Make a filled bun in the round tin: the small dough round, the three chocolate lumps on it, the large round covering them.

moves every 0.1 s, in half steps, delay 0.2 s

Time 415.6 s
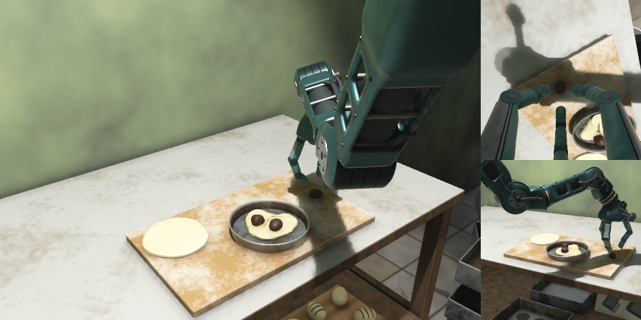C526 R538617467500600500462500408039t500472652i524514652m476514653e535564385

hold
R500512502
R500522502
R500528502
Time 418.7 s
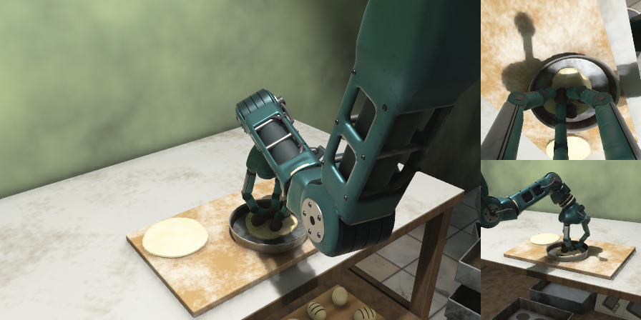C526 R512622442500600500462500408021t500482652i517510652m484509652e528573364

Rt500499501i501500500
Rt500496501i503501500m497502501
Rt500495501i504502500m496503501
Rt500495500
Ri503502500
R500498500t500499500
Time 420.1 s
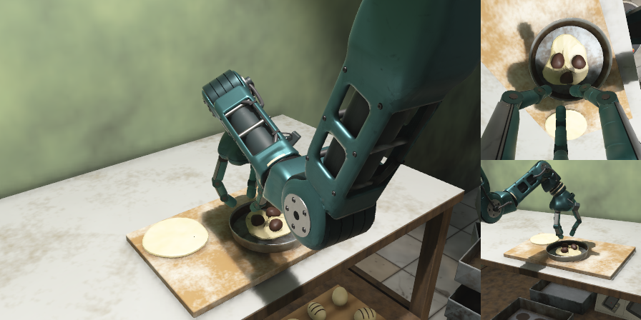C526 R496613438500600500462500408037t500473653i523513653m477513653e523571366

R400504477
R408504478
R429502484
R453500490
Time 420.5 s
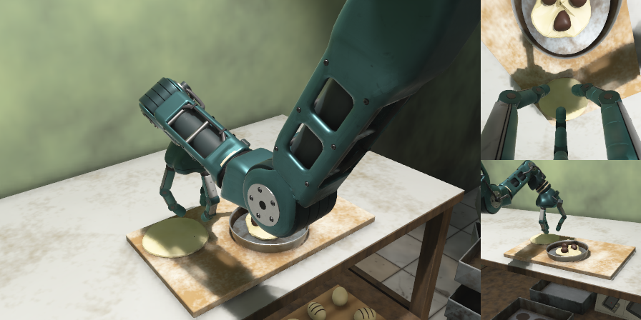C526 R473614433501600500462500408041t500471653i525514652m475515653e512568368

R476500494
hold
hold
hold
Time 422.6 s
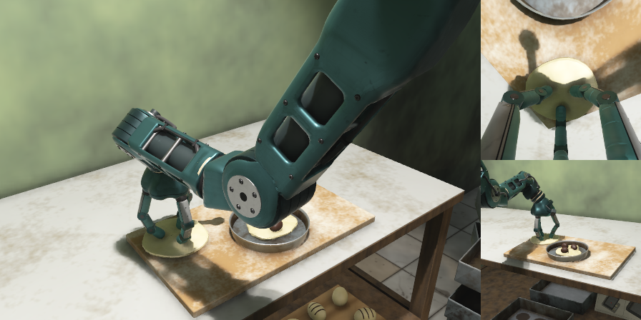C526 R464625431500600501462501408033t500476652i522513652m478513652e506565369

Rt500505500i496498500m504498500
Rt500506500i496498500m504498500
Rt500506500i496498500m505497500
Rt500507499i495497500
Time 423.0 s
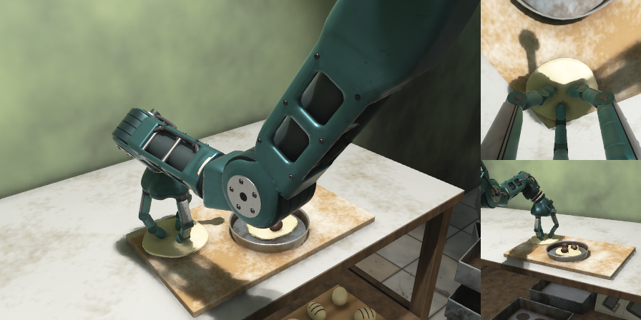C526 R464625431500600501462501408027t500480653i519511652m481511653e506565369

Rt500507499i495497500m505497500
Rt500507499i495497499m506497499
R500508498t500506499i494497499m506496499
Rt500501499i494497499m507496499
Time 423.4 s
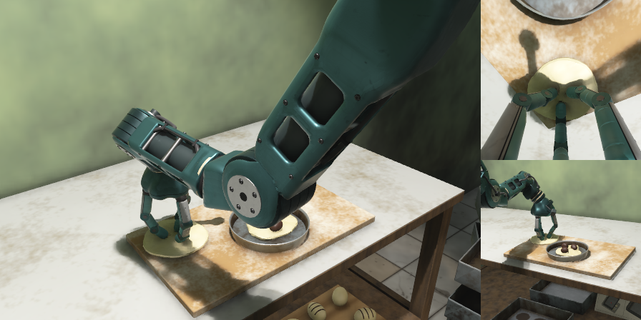C526 R464625431500600501462501408019t500485653i516509653m483510653e506565369

Ri494497499
Ri494497499m507496499
Ri494497499m503499498
Ri494496499
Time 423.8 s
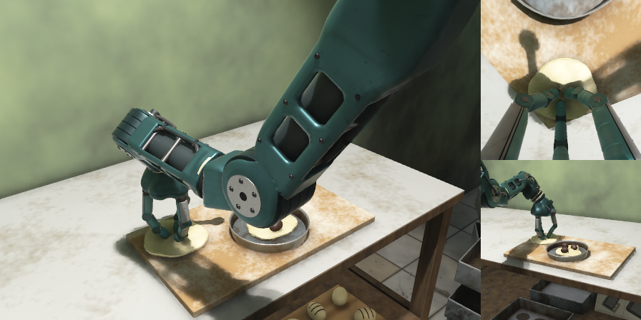C526 R464625431500600501462500408012t500487653i513508653m487507654e506565369

Ri494496499m501499499
Ri497498498m502499499
Rt500507497i490494494m510494495
Rt500513493i483490488m518490489
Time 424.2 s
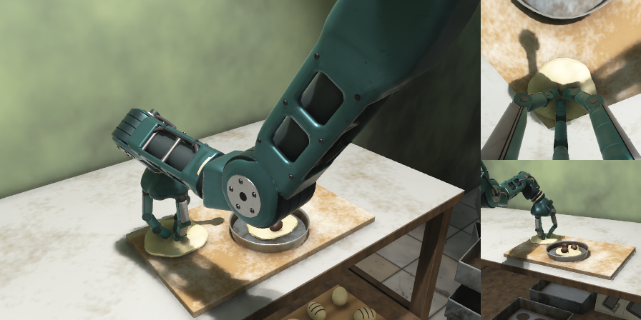C526 R464625431500600501462500408009t500486653i510506654m488507653e506565369

Rt500517491i479488485m522487486
Rt500515492
Ri482489487
hold
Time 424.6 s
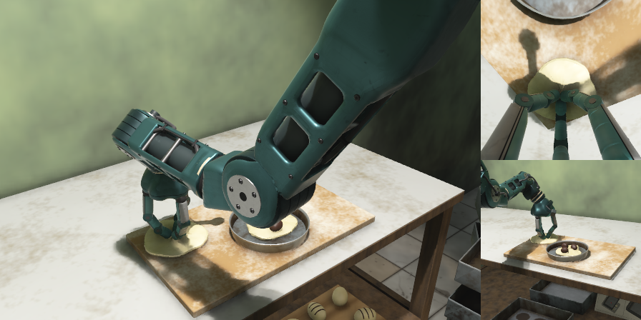C526 R464626431500600500462500408003t500490651i506504651m490506652e506565369

hold
R500496498
R500484498
R500468500
R502452500
R504428500
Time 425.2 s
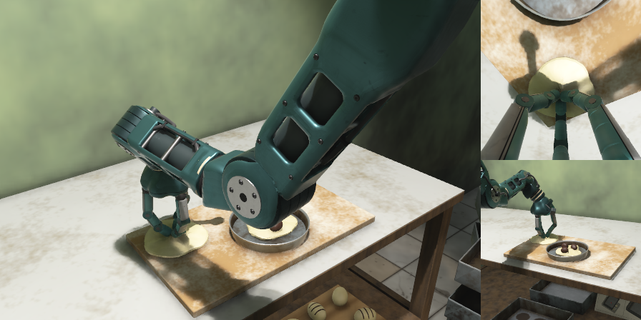C526 R464623430500600500462500408002t500490651i506504651m490506652e506565369

R510412501
R538416505
R567436510
R591464514
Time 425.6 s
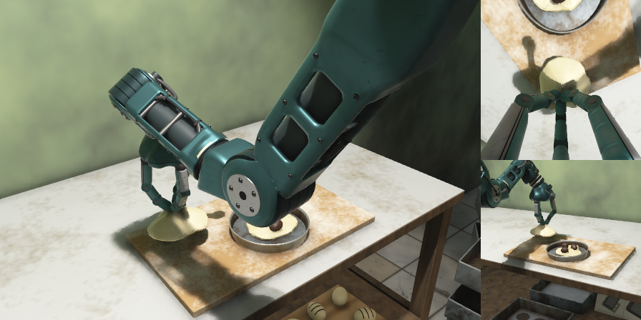C526 R466607431500600501462500408002t500490651i506504651m490506652e506565369

R601488515
R605498515
R605500515
R603508515
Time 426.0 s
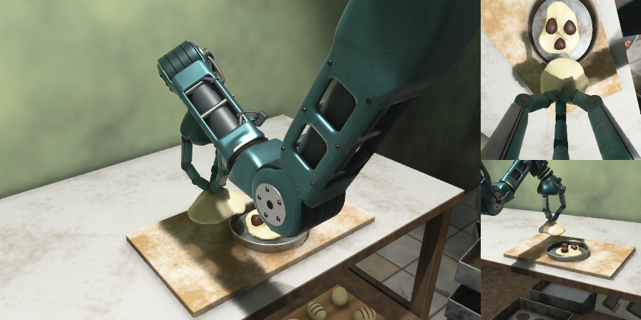C526 R487601433500600500462500408002t500490651i506504651m490506652e515568369

R595520514
R565546510
R530566503
R508562501
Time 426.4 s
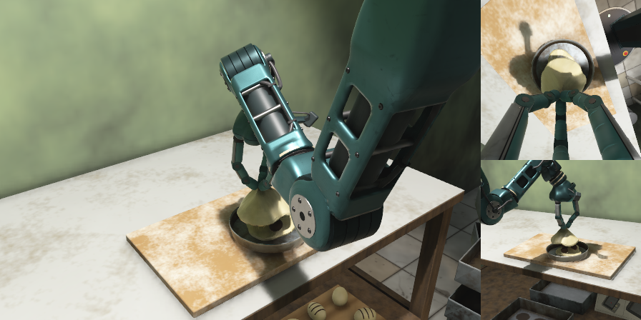C526 R508604437500600500462500408002t500490651i506504651m490506652e525572366

R500542500
R498520500
hold
R500502498
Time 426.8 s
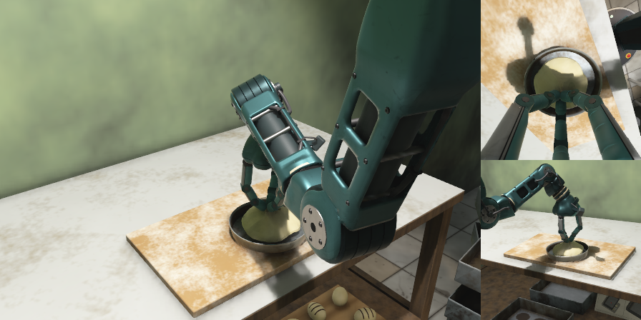C526 R510615437500600500462500408002t500490651i506504652m490506652e528573362

hold
Rm520489487
Rt500507495i489494491m513493491
Rt500496499i503502498m500500498
Rt500488501i513507501m491505500
Rt500486502i514508502m489506501
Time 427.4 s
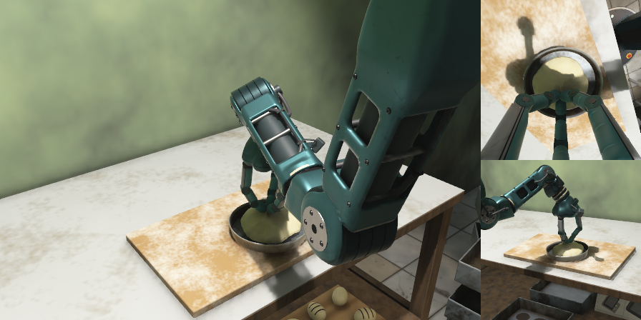C526 R510616437500600500462500408002t500490651i506504652m490506652e528574361

Ri512507502m489506502
Rt500496501i506503501m495503501
Ri502501500
R500496500t500498500i503502500m497502500
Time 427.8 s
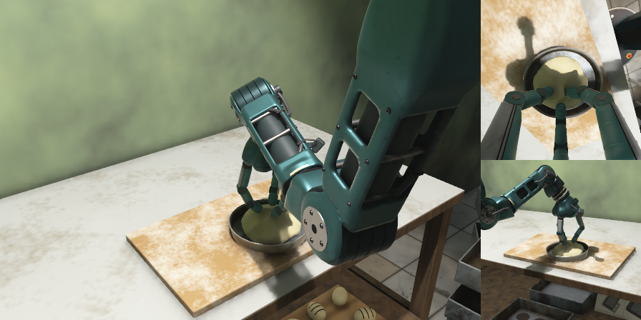C526 R510616437500600500462500408027t500477652i518511652m481511652e528574361

R500480500t500492499i508504500m493504500
R500460498t500487499i512507500m488507500
R505436492t500483500i516509500m485508500
R510422479t500483500i516509500m484509500
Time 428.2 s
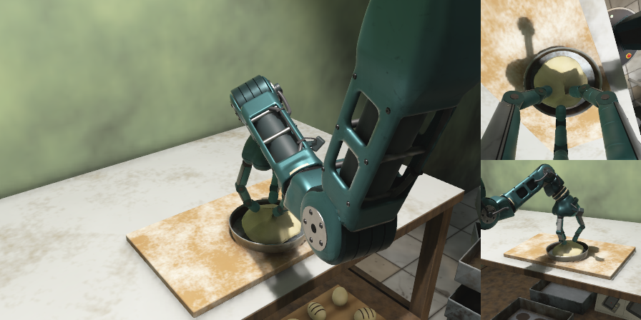C526 R510614437500600500462500408036t500473653i522513652m477513652e528573362

R525434450t500482500i516509500m484509500
R537458423t500482500i516509500m484510500
R540476413t500482500i516510500m483510500
R537484417t500482500i517510500m483510500
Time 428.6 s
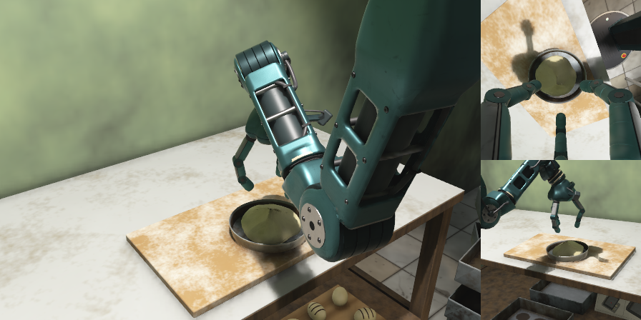C526 R513599431500600501462501408077t500452652i540523652m460523652e529574361

R530488438t500484500i516509500m484509500
R520494460t500483500i516509500m484509500
R510498481t500489501i513507500m488507500
Rt500492500
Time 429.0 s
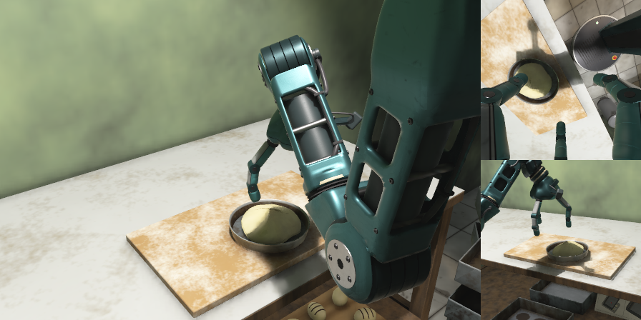C526 R520595414500600501462501408123t500430653i560535653m439535653e534576349

Rt500495500
Rt500497500
Rt500499500
hold
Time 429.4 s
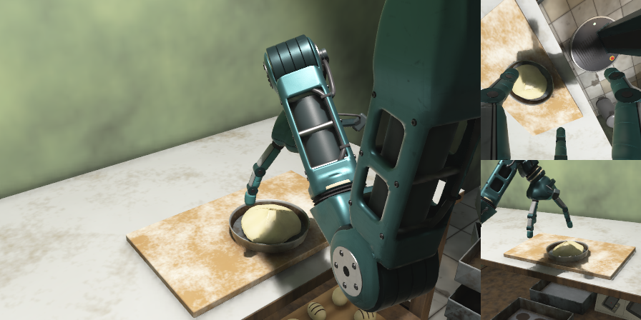C526 R522595412500600500462500408148t500416653i573542653m427542653e535577347

hold
hold
hold
hold
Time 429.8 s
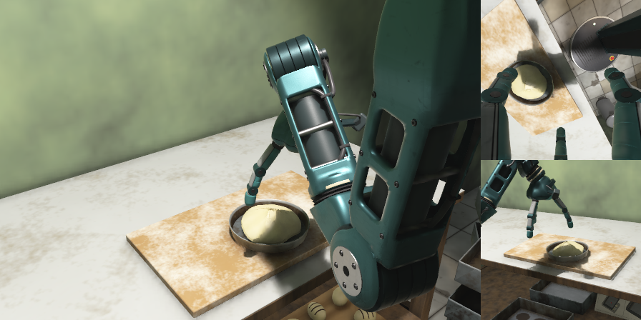C526 R522594412500600500462500408148t500416653i573542653m427542653e535577347

hold
hold
hold
hold
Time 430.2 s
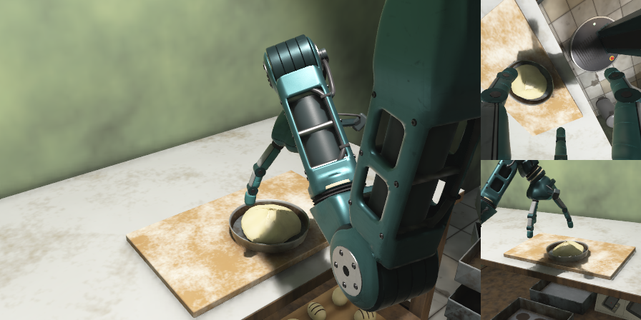C526 R522595412500600500462500408148t500416653i573542653m427542653e535577347

done
